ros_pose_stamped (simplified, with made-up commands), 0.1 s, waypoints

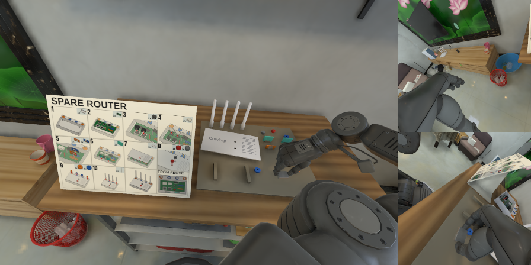R 132 -478 76, 0 0 -100, 59 81 0, 17, tips 15 24 124, 15 68 125, 7 45 63, -10 43 56, -22 42 51. L 295 418 327, 0 0 -100, -98 -17 0, 96, tips 15 12 123, 21 -106 124, 4 -106 125, -13 -107 122, -28 -104 102. Base. Head -39 40. Camera 106 -53 534, 52 -49 -70, -63 -77 7
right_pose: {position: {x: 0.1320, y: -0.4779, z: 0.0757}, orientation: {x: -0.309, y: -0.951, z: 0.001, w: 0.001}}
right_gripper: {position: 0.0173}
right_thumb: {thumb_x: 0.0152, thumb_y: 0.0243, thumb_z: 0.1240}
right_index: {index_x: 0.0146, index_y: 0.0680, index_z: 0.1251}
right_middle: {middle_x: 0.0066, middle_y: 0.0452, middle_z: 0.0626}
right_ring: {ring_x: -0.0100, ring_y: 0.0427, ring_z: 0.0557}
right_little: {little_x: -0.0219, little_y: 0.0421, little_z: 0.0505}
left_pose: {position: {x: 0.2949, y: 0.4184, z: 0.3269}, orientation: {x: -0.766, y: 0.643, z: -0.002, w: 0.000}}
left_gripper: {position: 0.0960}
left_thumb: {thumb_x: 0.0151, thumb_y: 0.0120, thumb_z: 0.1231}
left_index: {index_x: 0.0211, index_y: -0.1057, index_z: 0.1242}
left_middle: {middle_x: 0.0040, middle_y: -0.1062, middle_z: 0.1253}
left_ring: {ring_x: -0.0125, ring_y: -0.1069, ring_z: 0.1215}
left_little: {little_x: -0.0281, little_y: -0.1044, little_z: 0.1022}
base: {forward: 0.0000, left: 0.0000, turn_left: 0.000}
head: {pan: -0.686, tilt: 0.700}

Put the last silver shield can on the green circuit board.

right_pose: {position: {x: 0.2007, y: -0.4596, z: 0.0771}, orientation: {x: -0.334, y: -0.943, z: 0.001, w: 0.000}}
right_gripper: {position: 0.0025}
right_thumb: {thumb_x: 0.0162, thumb_y: 0.0381, thumb_z: 0.1203}
right_index: {index_x: 0.0167, index_y: 0.0536, index_z: 0.1215}
right_middle: {middle_x: 0.0067, middle_y: 0.0445, middle_z: 0.0635}
right_ring: {ring_x: -0.0101, ring_y: 0.0430, ring_z: 0.0556}
right_little: {little_x: -0.0215, little_y: 0.0421, little_z: 0.0505}
left_pose: {position: {x: 0.2960, y: 0.4173, z: 0.3271}, orientation: {x: -0.765, y: 0.644, z: -0.003, w: 0.001}}
base: {forward: 0.0004, left: 0.0003, turn_left: 0.000}
head: {pan: -0.676, tilt: 0.696}
